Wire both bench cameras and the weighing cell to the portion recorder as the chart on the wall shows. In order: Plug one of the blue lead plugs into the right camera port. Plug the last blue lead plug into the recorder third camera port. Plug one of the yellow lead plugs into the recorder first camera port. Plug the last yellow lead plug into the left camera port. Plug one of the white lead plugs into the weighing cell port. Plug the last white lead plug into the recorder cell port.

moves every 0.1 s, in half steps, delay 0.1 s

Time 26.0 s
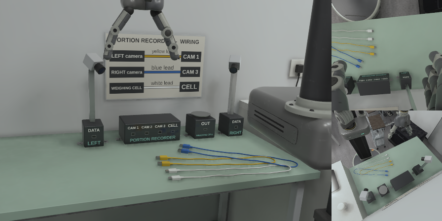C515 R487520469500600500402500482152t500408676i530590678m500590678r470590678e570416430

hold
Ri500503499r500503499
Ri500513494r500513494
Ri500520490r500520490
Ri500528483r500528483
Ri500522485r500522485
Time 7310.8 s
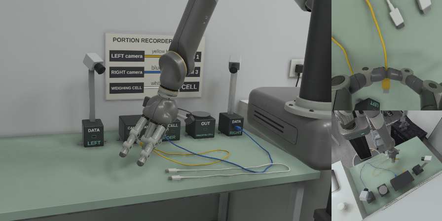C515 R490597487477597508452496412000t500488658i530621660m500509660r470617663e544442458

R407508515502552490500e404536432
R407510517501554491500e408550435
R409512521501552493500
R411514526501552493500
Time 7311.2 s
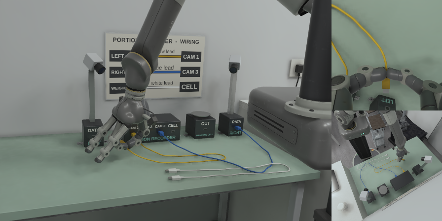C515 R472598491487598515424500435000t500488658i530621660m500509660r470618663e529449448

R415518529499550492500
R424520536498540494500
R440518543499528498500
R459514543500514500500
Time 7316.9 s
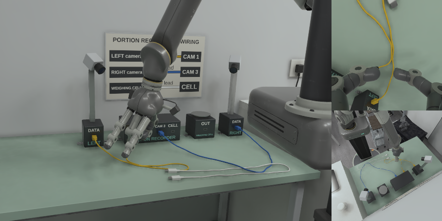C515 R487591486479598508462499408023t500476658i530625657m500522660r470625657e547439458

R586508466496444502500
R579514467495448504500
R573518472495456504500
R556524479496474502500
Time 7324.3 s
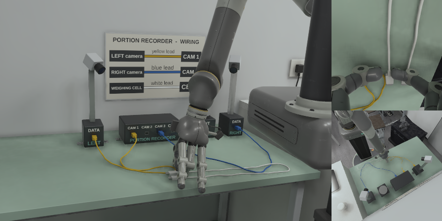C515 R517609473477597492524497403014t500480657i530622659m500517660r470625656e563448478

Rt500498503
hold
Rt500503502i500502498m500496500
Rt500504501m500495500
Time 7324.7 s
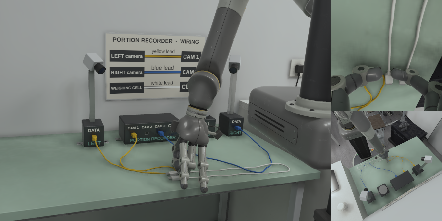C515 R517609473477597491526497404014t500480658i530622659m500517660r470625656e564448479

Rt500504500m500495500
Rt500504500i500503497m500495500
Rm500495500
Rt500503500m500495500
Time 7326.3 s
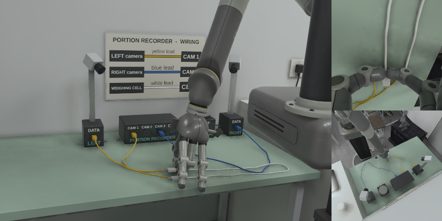C515 R517607472477597490526497404000t500487657i530609669m500508660r470610668e566447478

R502468499i500498501r500494504e517476484
R500480500i500503498r500496502e508484488
Re504498498
hold
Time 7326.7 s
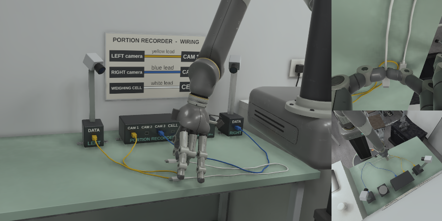C515 R517600472477597490526497404000t500487658i530603674m500508660r470603673e570442475

hold
Ri500502498r500506496
Ri500502498
Rr500506496
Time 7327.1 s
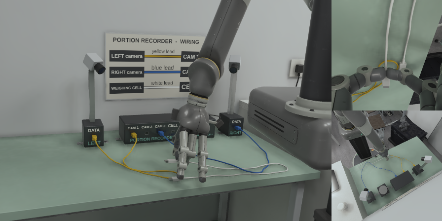C515 R517600472477597490526496404000t500487658i530611668m500508660r470603672e570442475

Ri500503498r500506496
Ri500503498r500506496
Rr500506496
Rr500506496
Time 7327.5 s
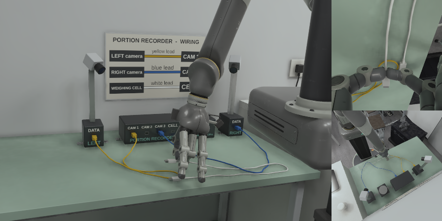C515 R517600472477597490526496404000t500487658i530608670m500508660r470610667e570442476

Rr500506496
hold
hold
R505478507502508499500
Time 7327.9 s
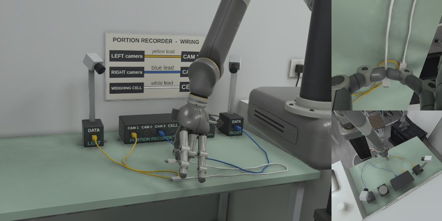C515 R517600472477597490526496404000t500487658i530608670m500508660r470617663e570442476

R512456514502518499500
R527448528501532497500
R541454546501546497500
R550468562501554497500
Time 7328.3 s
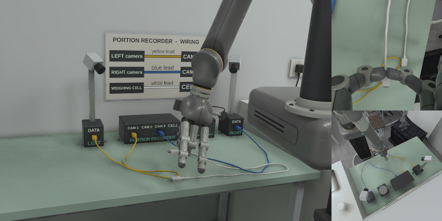C515 R520592476477597495512497401000t500487658i530608670m500508660r470618662e575435470

R555480570500556496500
R556492576500556496500
R557502578500556496500
R555508579500556496500
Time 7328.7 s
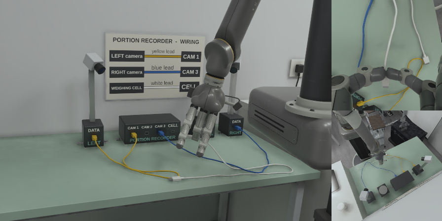C515 R531587492480598505469498405000t500487658i530608670m500508660r470618662e580430466

R551512581500556496500
R547518580500556496500
R545522581500556496500
R539526583500558494500
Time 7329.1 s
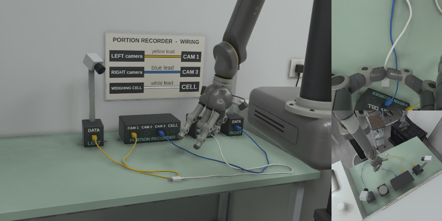C515 R543590510486598511431499427000t500487658i530608670m500508660r470618662e579433469

R533530584498556494500
R523534581498544496500
R517534577501532497500
R506528567502518499500
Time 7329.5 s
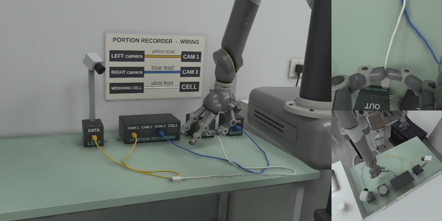C515 R551597529494599513408500461000t500487658i530608670m500508660r470618662e573442476

R496520552502504499500
R494510528
hold
R499498498
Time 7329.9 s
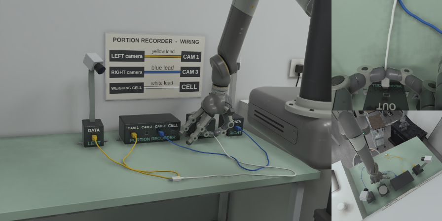C515 R551602540496599514405501468000t500487658i530608670m500508660r470618662e571449482

hold
hold
R496496506498500496500
R491492510496500491500
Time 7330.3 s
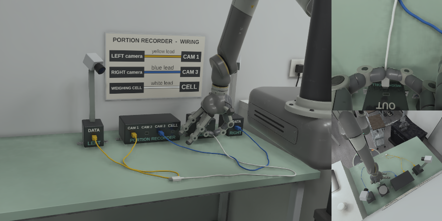C515 R551602540496599515405501468000t500487658i530608670m500508660r470618662e571449482

R490494513496500491500
R495496513498500494500
R496498512
R498500510
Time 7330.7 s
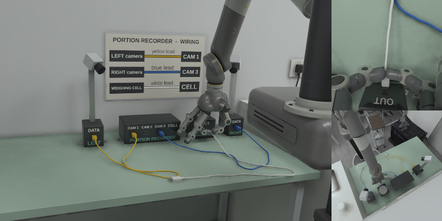C515 R549600543501599512405505468000t500487658i530608670m500508660r470618662e566450481

R497500508
R499498507
R499498507
hold
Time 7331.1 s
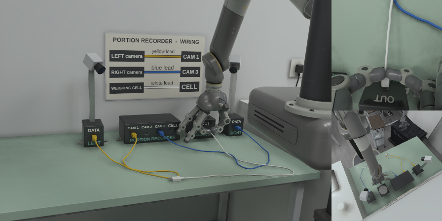C515 R549600544502599512405505468000t500487658i530608670m500508660r470618662e566451482

hold
R497500508500496500500r500505496
R496500512500494500500
R495498515502494499500r500505496
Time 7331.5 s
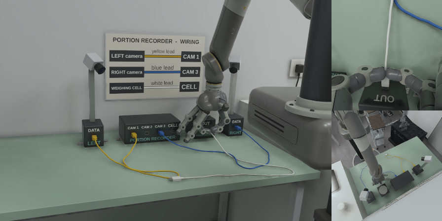C515 R549601544502599512406505467000t500487658i530608670m500508660r470619662e566452482

R495498513502492499500r500504497
R492498516t500503499e497506503
R491498519501496502500r500502498e497506503
R489496520501496502500
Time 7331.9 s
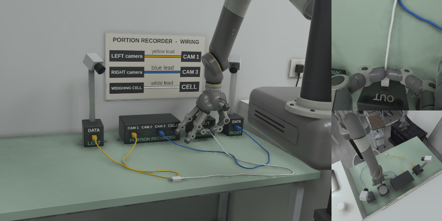C515 R549601546502599511407506463000t500486658i530608670m500508661r470625656e566453483

R488496522r500502498
Rr500502498
hold
R492498512t500502499r500502498
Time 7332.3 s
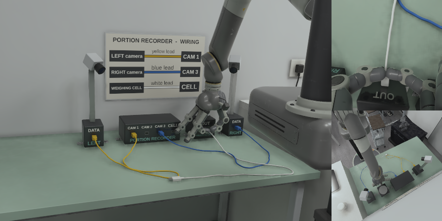C515 R548601547501599511407506463000t500486658i530608670m500508660r470624658e566453483

R493500509
R493500505r500502498
R494498502
hold
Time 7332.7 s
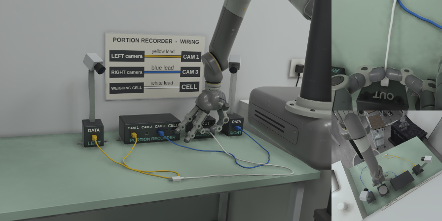C515 R548601546501599512407506462000t500486658i530608670m500508660r470623658e566453483

hold
R497500503t500502499m500496498r500502498
R498500501t500501500i500501500m500499499r500501499
Rt500499500m500501500r500501500
R498498496t500498500m500502500r500501499
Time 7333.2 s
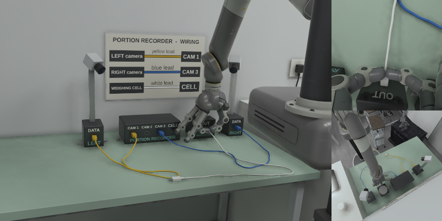C515 R548600546501599512408505462000t500486658i530608670m500508660r470622660e566452482

R499488477t500496500i500500501m500504500
R498478453500496500500t500495500i500500501m500505500
R491472432501482502500t500490500i500507495m500512500r500501499
R481474417502468504500t500494500i500507495r500502498
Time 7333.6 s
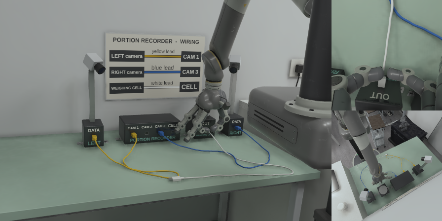C515 R548598541501599512408505461006t500482658i530607671m500511660r470622659e566448479

R473478409502456504500i500509493
R469482405502448506500i500508494
R466486404500446506500i500508493r500501499
R464488404499446507500i500508493
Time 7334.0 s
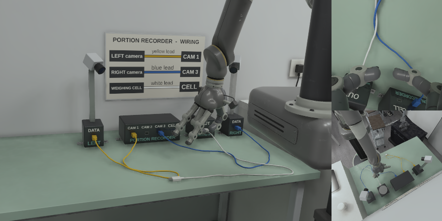C515 R542593521493599513425504434021t500477658i530616664m500521660r470624657e570438471

R460492404499444507500
R460496404499444507500
R460500404499446507500
R459502407496446506500i500501499
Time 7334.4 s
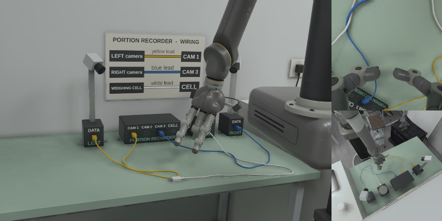C515 R533591499484598508460501408022t500476658i530624658m500522660r470625657e575433467

R457504407494446507500
R457508407494446507500
R461514412496450506500
R465518421495458504500
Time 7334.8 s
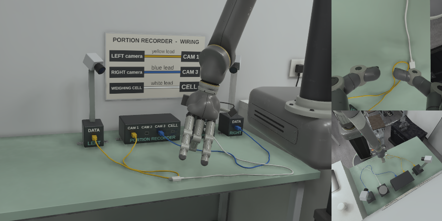C515 R524592478478598498502498400022t500476658i530624657m500522660r470625657e575433467

R473524440496476502500
R482526462498492501500
R490516480
R498504494
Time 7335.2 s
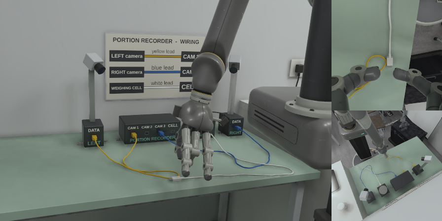C515 R518597464478597492522497403022t500476658i530625657m500522660r470625657e567437468

R502500499
hold
R500502500
R506512498500496500500
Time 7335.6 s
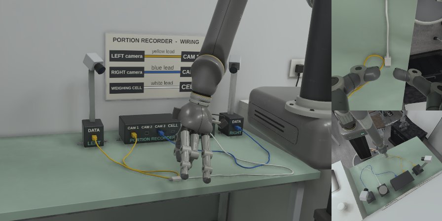C515 R517597463478597491522497403022t500476658i530625657m500522660r470625657e566437468

R512522497500494500500
R510530498501492502500
R506536498501492502500
R504534500500496500500
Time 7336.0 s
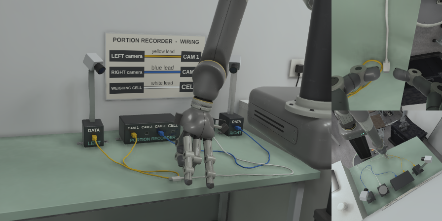C515 R519602463477597490526497404022t500476658i530625657m500522660r470625657e564440471

R502530499500498500500
R502522499
R502516499
R500508500
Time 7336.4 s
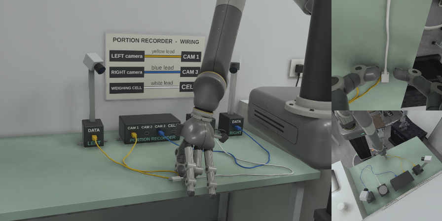C515 R520609462477597490529497404022t500476658i530625657m500522660r470625657e559446474

hold
hold
Rt500504501m500495500
hold
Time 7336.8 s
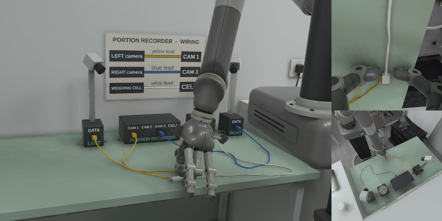C515 R520609463477597490529497404021t500477657i530625657m500521660r470625657e558446473

Rm500495500
Rt500503501m500495500
Rm500495500
Rt500503500m500495500
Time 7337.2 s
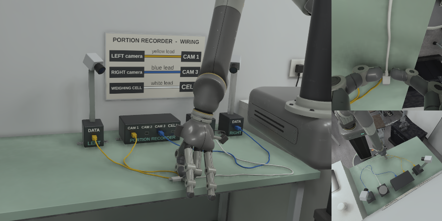C515 R520609463477597490529497404012t500481657i530625657m500516660r470625657e557446473

Rt500503500m500495500
Rt500503500m500495500
Rt500503501m500495500
Rt500503501m500496500
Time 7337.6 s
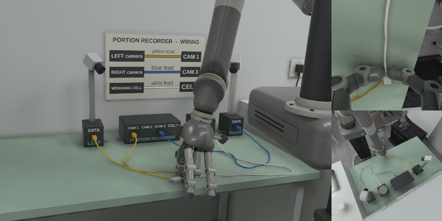C515 R520609463477597490529497404003t500484657i530625657m500510660r470625657e557446473

Rt500500501m500501500
Rt500500499i500499501m500497498r500499501
Rt500502498i500494505m500494496r500494505
Rt500504498i500493506m500491495r500493506
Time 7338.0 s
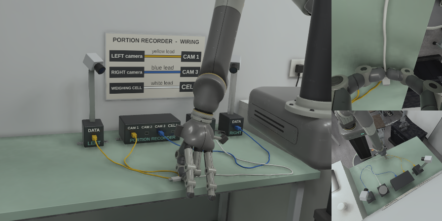C515 R520609463477597490529497404000t500485657i530624657m500509659r470624657e558446473

R502498499i500492506r500492506
R502492499i500492506r500492506
R500482500i500492506m500492496r500492506
R500472500t500503499i500492505m500495497r500492505
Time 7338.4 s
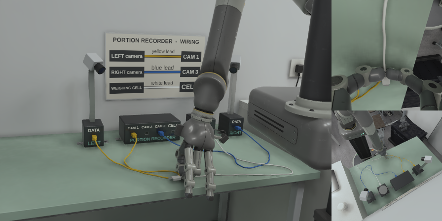C515 R520608462477597490529497404000t500485657i530615665m500508660r470615665e558446473

R500468500t500502500i500492505m500496498r500492505
R500466500i500492505r500492505
R500472500i500494504r500493504
Ri500495503m500495498
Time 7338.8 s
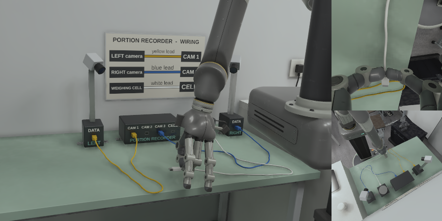C515 R520601463477597490529497404000t500485658i530605671m500508660r470605671e564440471

hold
Rt500503499i500499500
Rt500503498r500501500
Ri500506496r500506496
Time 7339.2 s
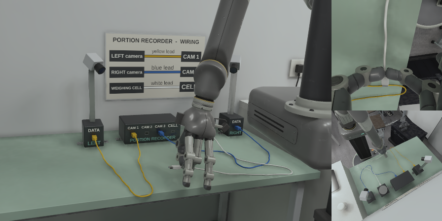C515 R520600462477597490529497404000t500485658i530601673m500507660r470602673e566439471

Rr500506496
Ri500506496r500506496
Ri500506496r500506496
Ri500506496r500506496
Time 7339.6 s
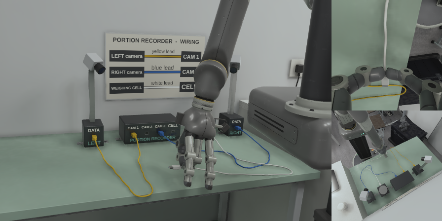C515 R520600462477597490529497404000t500485658i530608669m500507660r470608669e566439471

Ri500506496r500506496
Ri500506496r500506496
hold
hold
